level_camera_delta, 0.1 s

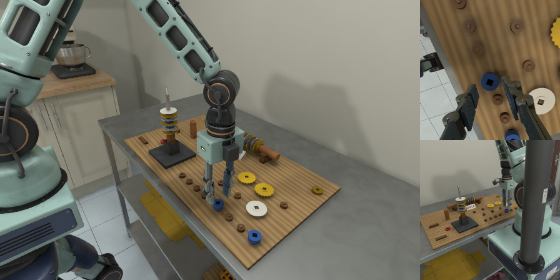R 26 436 477, 0 100 0, 83 0 55, 41. Base. Camera 510, 0 50 86, 100 -1 0

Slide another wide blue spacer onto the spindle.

R500502501500500500500 B500500500
